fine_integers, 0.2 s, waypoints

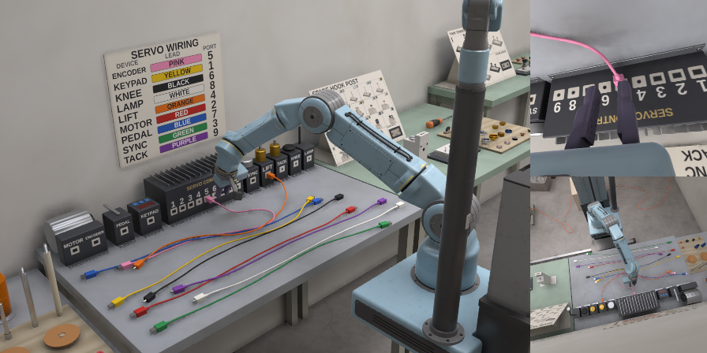R 755 179 891, 42 0 -91, 0 100 0, 21. Base. Camera -616 1146 1705, 70 -59 -41, -66 -75 -3
75532,17856,89110,-13,27073,-55,2079,0,0,0

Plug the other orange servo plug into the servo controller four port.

75574,17861,89124,-2,27092,-50,2079,-2,66,15
